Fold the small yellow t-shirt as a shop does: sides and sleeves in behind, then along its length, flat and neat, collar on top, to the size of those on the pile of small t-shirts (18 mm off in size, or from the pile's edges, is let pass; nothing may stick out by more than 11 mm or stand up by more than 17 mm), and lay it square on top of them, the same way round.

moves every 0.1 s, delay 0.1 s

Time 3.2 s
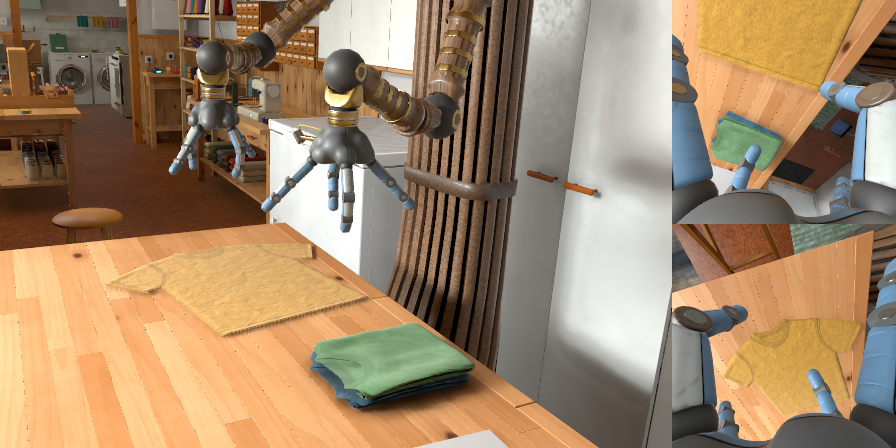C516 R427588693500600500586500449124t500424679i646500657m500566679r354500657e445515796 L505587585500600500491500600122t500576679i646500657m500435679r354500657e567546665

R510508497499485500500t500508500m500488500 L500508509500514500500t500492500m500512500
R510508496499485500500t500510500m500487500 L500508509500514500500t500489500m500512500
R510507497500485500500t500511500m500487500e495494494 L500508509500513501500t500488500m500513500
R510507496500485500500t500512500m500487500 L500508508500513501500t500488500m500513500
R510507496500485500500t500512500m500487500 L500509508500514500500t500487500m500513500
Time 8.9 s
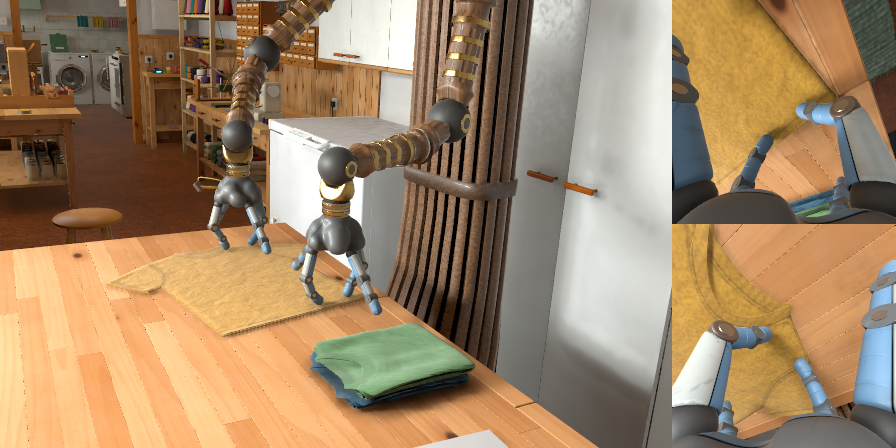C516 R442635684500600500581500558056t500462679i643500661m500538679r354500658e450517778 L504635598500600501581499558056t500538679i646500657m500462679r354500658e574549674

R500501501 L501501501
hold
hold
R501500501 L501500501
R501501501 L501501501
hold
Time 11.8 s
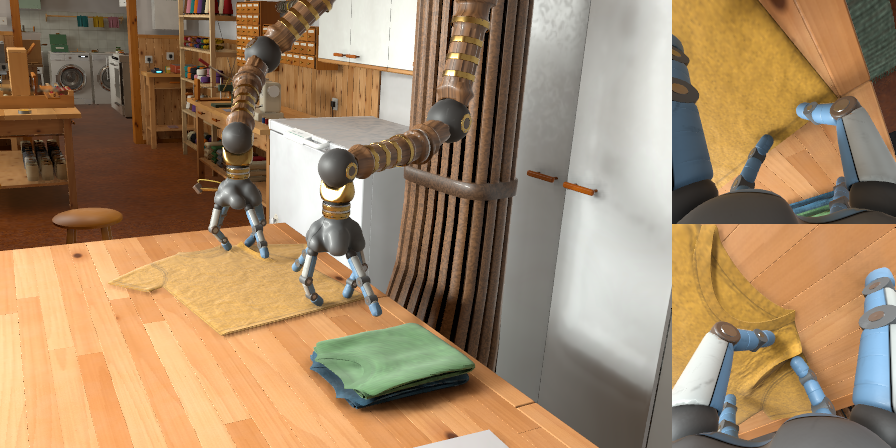C516 R442636685500600499581500558042t500468677i633500668m500530676r368500668e450518777 L504635598500600501581500558056t500538679i646500657m500462679r354500658e574549674

Ri501500499m500503502r499500500
Ri501500499r496500497 Lt500500501
Ri504500497m500502501r494500496
Ri505500497r494500496
Ri505500496r494500496 Lt500498500m499501500
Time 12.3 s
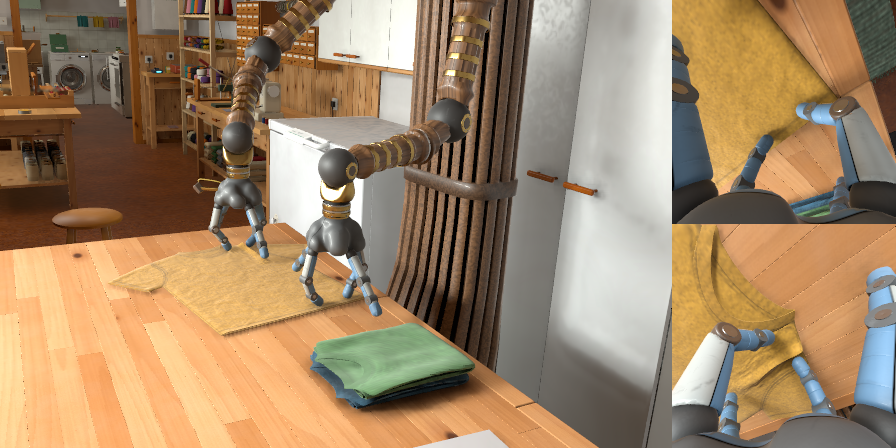C516 R442636685500600499581500558044t500468677i636500666m500532677r364500666e450518777 L504635598500600501581500558056t500538679i646500657m500462679r354500658e574549674

Rt500505498i502500498m500492497r498500498 Lt500494500m500505500
Rt500513494m500481491
R501502501t500520490i499500501m500471484r505500504 Lt500494500m500505500
Rt500517491i499500501m500476486r508500506 Lt500494500m500505500
R500500500t500510495i498500502m500486492 Lt500494500m500505500
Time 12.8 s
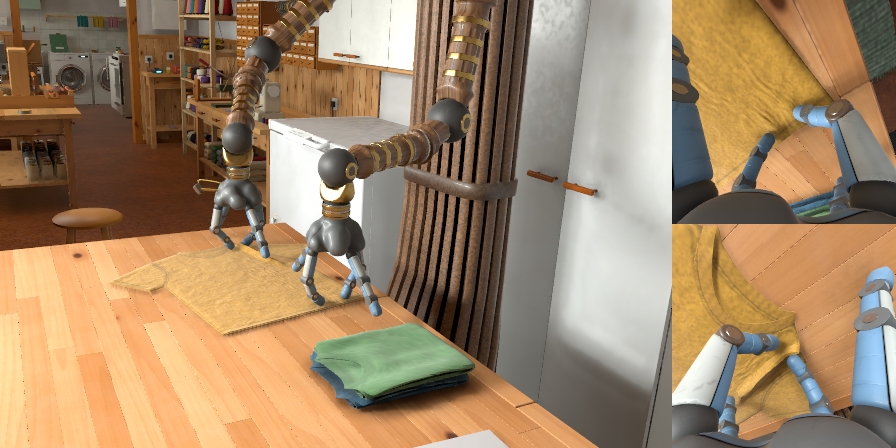C516 R442637685500600500581500558007t500484670i634500668m500510667r362500665e451518777 L504635598500600501581500558044t500531679i646500657m500467679r354500658e574549673

R500500500t500505499i496500502m500495499r508500505 L501501501t500494500m500505500
Ri497500502m500495499r507500505 Lt500495500m500505500
R501501501t500508498i495500503m500492498r508500505 L501502501t500495500m500505500
Rt500512496i493500504m500489497 Lt500495500m500505500
R501501501t500514495i495500503m500487496r501500500 L501502501t500495500m500504500
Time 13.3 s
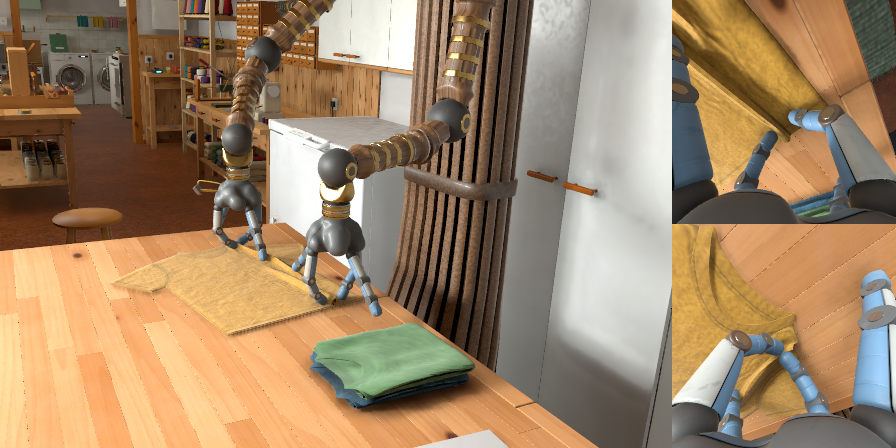C516 R442637685500600500581500558000t500487672i629500671m500504666r375500673e451518777 L504635598500600501581500558027t500521679i646500657m500474679r354500658e574549673

Rt500517493i496500502m500484493r501500500 Lt500495500m500504500
R501502501t500518491i496500502m500483491r502500501 Lt500495500m500504500
Rt500520490m500481489r504500502 Lt500495500m500504500
Rt500520488i496500502m500479487r504500502 Lt500495500m500504500
R501504501 Lt500495500m500504500
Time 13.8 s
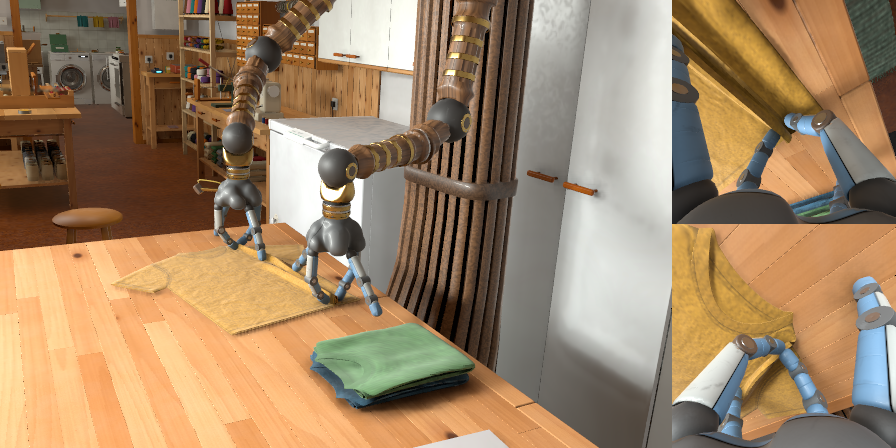C516 R442636684500600499581501558000t500490676i622500675m501504671r379500675e451518777 L504636598500600501581500558013t500513679i646500657m501480678r354500658e574549673

R501503501t500519487i497500501r503500501 Lt500496500m499504500
Rm499478484 Lt500496500m499504500
Ri498500501r503500501 Lt500496500m499504500
Ri497500501r503500501 L501503501t500495500m500504500
R500502501 L501503501t500494501m499500500
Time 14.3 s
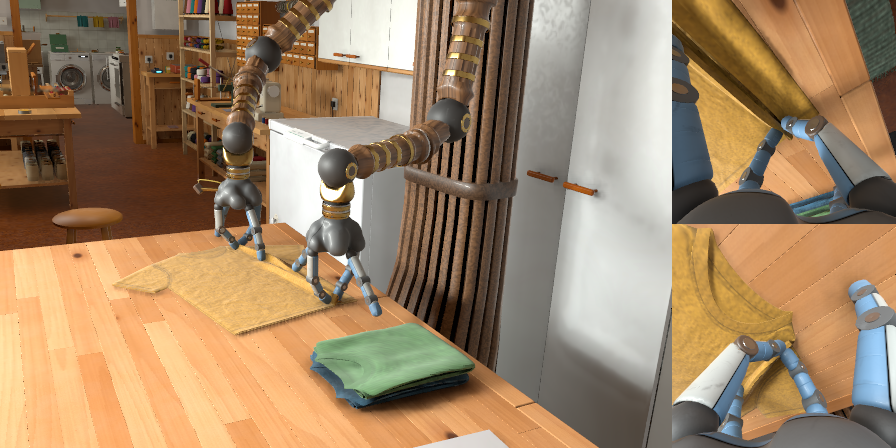C516 R442636684500600499581500558000t500490676i618500676m501505673r383500676e451518777 L504635598500600501581500558003t500507679i646500657m500484679r354500658e574549673

L501502501t500493496i499500501m500510495r501500501
Lt500484489i496500504m500525486r504500504
Lt500477482i492500507m500537475r508500507
L501502501t500475482i491500507m500537474r509500507
Li492500507r508500507
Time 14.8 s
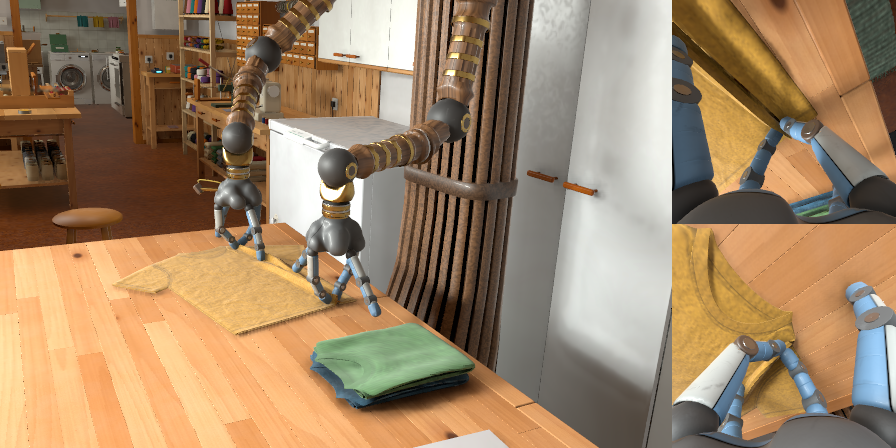C516 R442636684500600499581500558000t500490676i615500677m501505673r385500677e451518777 L504635598500600501581500558000t500505679i641500662m500485679r359500662e574549673

Li492500506r508500506
Li492500506r508500505
Li492500505r508500505
L501503501i495500503r507500504
Lr507500504
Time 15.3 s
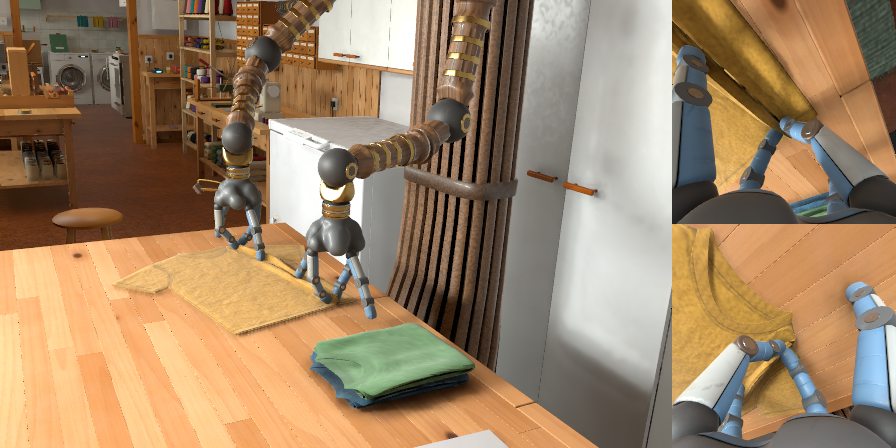C516 R442636684500600499581500558000t500490676i615500677m501505673r385500677e451518777 L504635598500600501581500558000t500505679i628500672m500485679r373500671e574549673

R501503501 Li496500502r507500504
Li495500503r506500503
Li495500503r504500502
Li496500502r503500501
R500502501 L501502501r503500501
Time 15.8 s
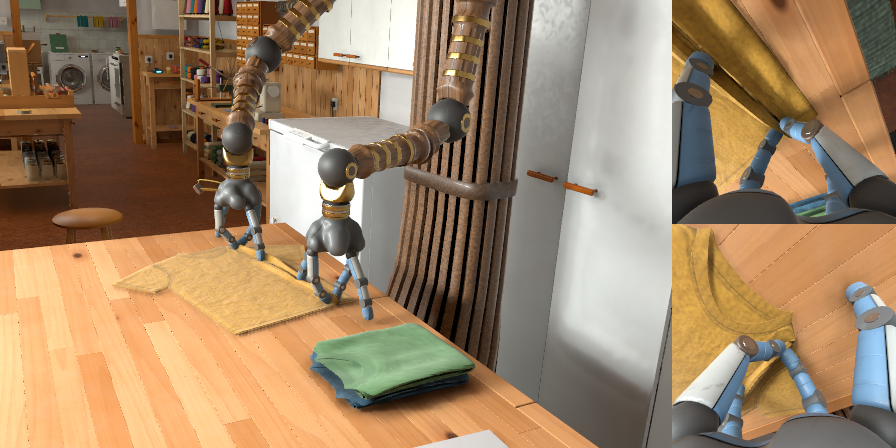C516 R442636684500600499581500558000t500490676i615500677m501505673r385500677e451518777 L504635598500600501581500558000t500505679i621500675m500485679r382500676e574549673

Lr503500501
Li498500501r503500501
L501503501i497500501
hold
R501503501 Li498500501
L501502501i497500501
hold
R500502501 L501503501
hold
hold
hold
hold
L501502501
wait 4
R501500501 L501500501
R501497501 L501497501
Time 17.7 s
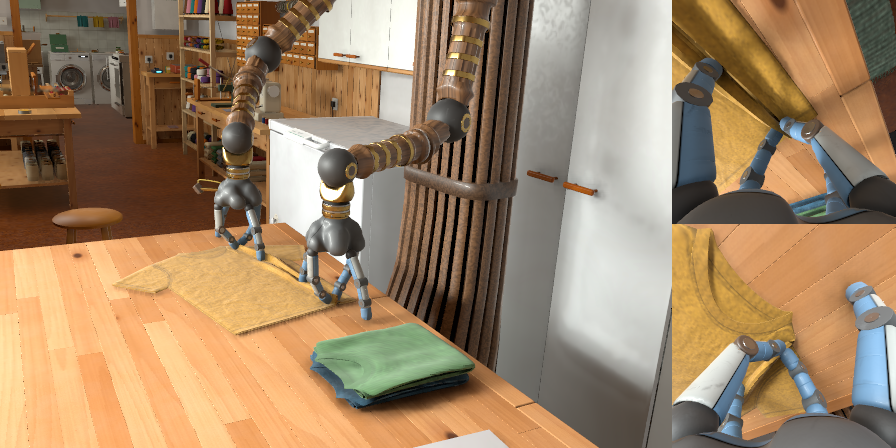C516 R442636684500600499581500558000t500490677i615500677m501505673r385500677e450518777 L504635598500600501581500558000t500505679i615500677m500485679r385500677e574549673

R500494501 L501494501
R500490501 L501490501
R501486502 L501486501
R501484502 L501484501
R501482501 L501482501
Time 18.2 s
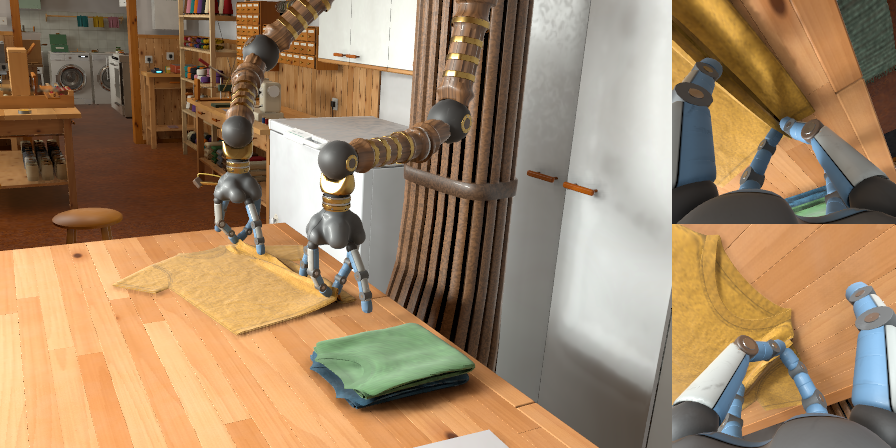C516 R442629685500600499581500558000t500490677i615500677m501505673r385500677e448516780 L504629598500600501581500558000t500505679i615500677m500485679r385500677e575549674

R501479501 L501480501
R500477501 L501477500
R500475501 L501476500
R500474501 L501475501
R501474501 L501475501
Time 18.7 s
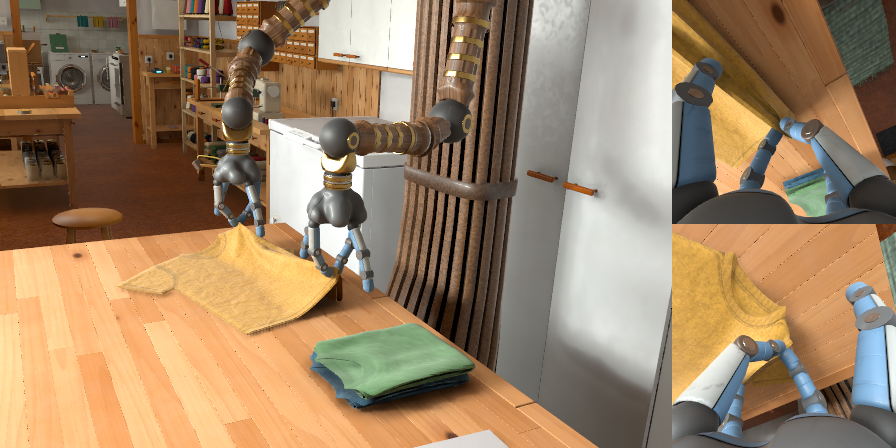C516 R442616685500600499581500558000t500490677i615500677m501505673r385500677e444512784 L504616598500600501581500558000t500505679i615500677m500485679r385500677e575549675

R500475502501500500500 L501474501
R500474501 L501474500
R501474501 L500475500
R501475501e491488501 L500475500
R500475501 L501475501499500500500
